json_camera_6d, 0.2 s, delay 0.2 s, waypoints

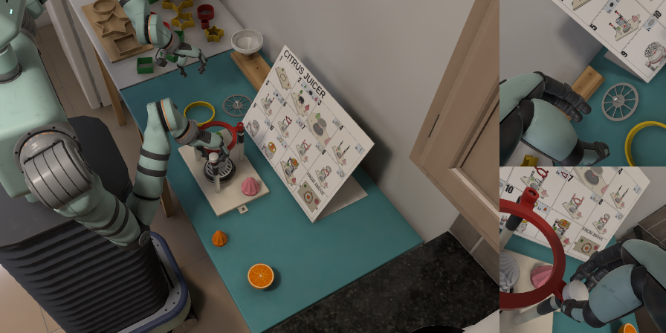R -96 -26 1282, 4 57 82, 100 -1 -4, 17, tips 13 25 104, 19 55 105, 3 55 104. L -169 -280 1454, 0 59 81, -92 32 -23, 36, tips 12 -15 104, 17 -64 105, 3 -64 105. Base. Camera 1999, -1 -59 -81
{"right": {"position": [-0.096, -0.026, 1.282], "rotation": [0.020, -0.822, 0.569, 0.999, -0.006, -0.045], "gripper": 0.017, "thumb": [0.013, 0.025, 0.104], "index": [0.019, 0.055, 0.105], "middle": [0.003, 0.055, 0.104]}, "left": {"position": [-0.169, -0.280, 1.454], "rotation": [0.389, 0.743, -0.544, -0.921, 0.317, -0.226], "gripper": 0.036, "thumb": [0.012, -0.015, 0.104], "index": [0.017, -0.064, 0.105], "middle": [0.003, -0.064, 0.105]}, "base": [0.000, 0.000, 0.000]}

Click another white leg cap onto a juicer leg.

{"right": {"position": [-0.095, -0.027, 1.279], "rotation": [0.019, -0.821, 0.571, 0.999, -0.011, -0.050], "gripper": 0.003, "thumb": [0.016, 0.051, 0.094], "index": [0.017, 0.037, 0.098], "middle": [0.004, 0.046, 0.101]}, "left": {"position": [-0.168, -0.280, 1.454], "rotation": [0.389, 0.744, -0.544, -0.921, 0.316, -0.227], "gripper": 0.036, "thumb": [0.012, -0.015, 0.104], "index": [0.017, -0.063, 0.105], "middle": [0.003, -0.063, 0.105]}, "base": [0.001, 0.000, 0.000]}
